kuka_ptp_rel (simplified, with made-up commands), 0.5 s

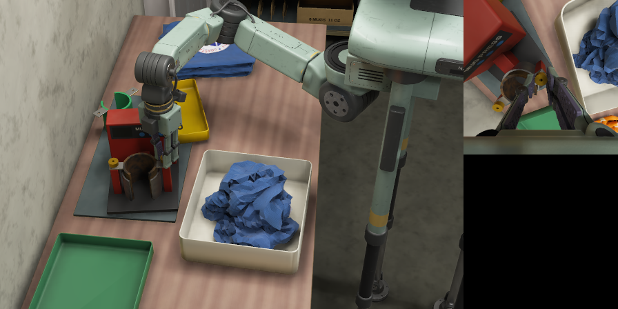R joints 22 100 -73 108 -74 103 -164, 603 247 133, 0 0 -100, -96 29 0, 21. Torso joints 499. Base. Camera 31 1442 1354, 24 -69 -68, -95 -30 -2

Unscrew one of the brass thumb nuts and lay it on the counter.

PTP_REL {A1 -0.35, A2 0.91, A3 0.84, A4 -0.94, A5 1.00, A6 0.74, A7 -0.14}
GRIP(11.5)
